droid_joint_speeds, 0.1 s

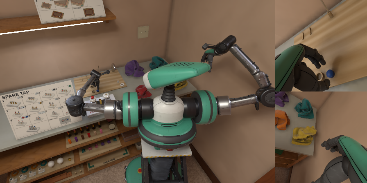R joints 47 117 21 122 124 -92 38, 301 -282 387, 0 0 -100, 100 0 0, 96, tips 15 -12 123, 21 106 124, 4 106 125, -13 107 122, -28 104 102. L joints 101 88 -93 104 62 -64 52, 518 487 61, -1 -1 -100, -87 -49 1, 33, tips 15 -22 124, 24 -71 125, 6 -71 125, -10 -40 66, -21 -39 59. Torso joints 210. Base. Camera -545 193 920, 75 -4 -66, -5 -100 0

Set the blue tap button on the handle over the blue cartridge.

[0.00, 0.00, 0.00, 0.00, 0.00, 0.00, 0.00, 0.00, 0.000, 0.000, 0.000, 0.000, 0.000, 0.000, 0.000, 0.000, 0.000, 0.000, 0.000, 0.000, 0.000, 0.000, 0.000, -0.03, -0.03, -0.01, -0.02, -0.05, 0.01, 0.03, 0.65, 0.000, 0.000, 0.000, 0.000, 0.000, 0.000, 0.000, 0.000, 0.000, 0.000, 0.000, 0.000, 0.000, 0.000, 0.000, 0.000, 0.000, 0.000, 0.00]
